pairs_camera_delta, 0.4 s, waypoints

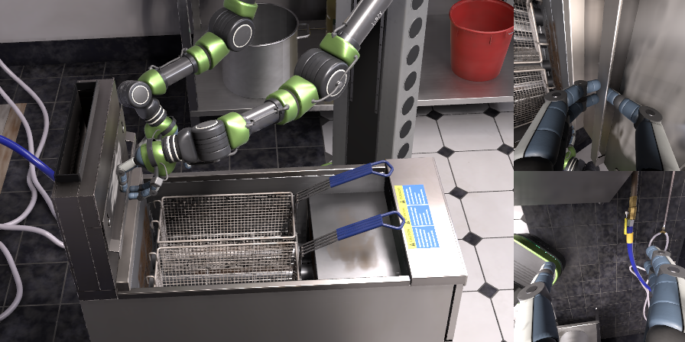R -269 -20 2366, -6 82 57, -100 -1 -10, 126, tips 0 -75 146, 12 74 147, -12 74 147. L -285 43 1895, -58 62 53, -81 -42 -40, 3, tips 0 14 143, 12 -7 145, -12 -7 145. Camera 1692, -4 -75 -66

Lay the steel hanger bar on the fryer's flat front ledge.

R: position x=+0 y=+0 z=+0 rotation rx=+0.0 ry=+0.0 rz=+0.1 | L: position x=+8 y=+0 z=-1 rotation rx=+0.2 ry=-0.5 rz=+0.4 grip=-3 thumb thumb_x=+0 thumb_y=-16 thumb_z=-8 index index_x=+0 index_y=+14 index_z=-7 middle middle_x=+0 middle_y=+14 middle_z=-7
